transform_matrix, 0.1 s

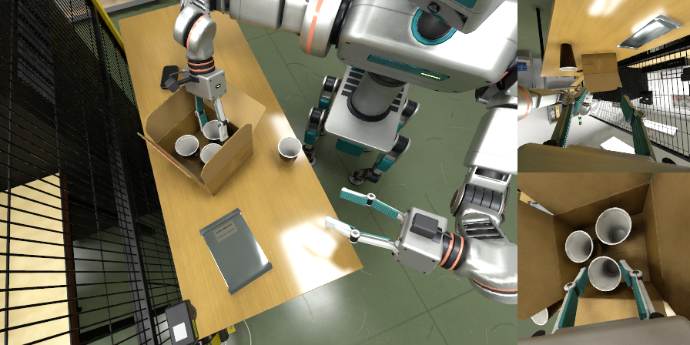R 583 -448 105, 36 16 -92, -19 -95 -24, 68. L 698 -51 206, -9 -95 -29, 94 -18 30, 76. Camera 881 -150 721, -34 -18 -92, -41 91 -3
right matrix: 0.914 -0.185 0.361 0.583 -0.257 -0.953 0.162 -0.448 0.314 -0.241 -0.918 0.105; gripper: 0.068
left matrix: 0.336 0.937 -0.092 0.698 0.244 -0.181 -0.953 -0.051 -0.910 0.297 -0.290 0.206; gripper: 0.076

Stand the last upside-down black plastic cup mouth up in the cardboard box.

right matrix: 0.914 -0.183 0.363 0.583 -0.256 -0.952 0.166 -0.448 0.315 -0.244 -0.917 0.104
left matrix: 0.335 0.938 -0.092 0.698 0.246 -0.181 -0.952 -0.051 -0.910 0.296 -0.291 0.206
